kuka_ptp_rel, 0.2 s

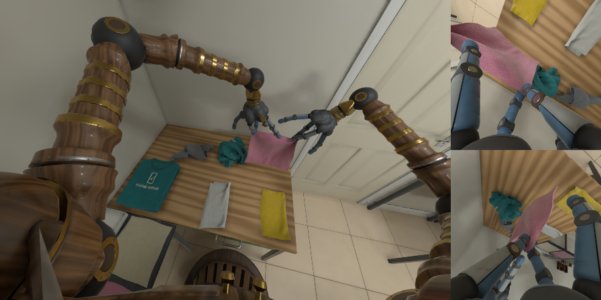R joints 57 72 -76 93 101 -85 -131, 722 -242 1136, 0 57 -82, -97 21 15, 0, tips 0 -4 181, 115 0 177, -7 12 182, -116 0 177. L joints 20 112 -113 93 111 -57 50, 723 -28 1137, 9 -15 -98, -96 26 -12, 0, tips 0 4 181, 126 0 173, -1 -14 183, -115 0 177. Torso joints 432. Base. Head 11 49. Camera 116 12 1673, 64 12 -76, 18 -98 0

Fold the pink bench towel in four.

R: PTP_REL {A1 0.25, A2 0.00, A3 0.03, A4 0.48, A5 -0.01, A6 0.01, A7 0.22}
R: GRIP(0.5)
L: PTP_REL {A1 0.13, A2 0.25, A3 0.06, A4 0.46, A5 -0.06, A6 0.12, A7 0.30}
SET_base({forward -5.8, left 0.0, turn_left -0.01})
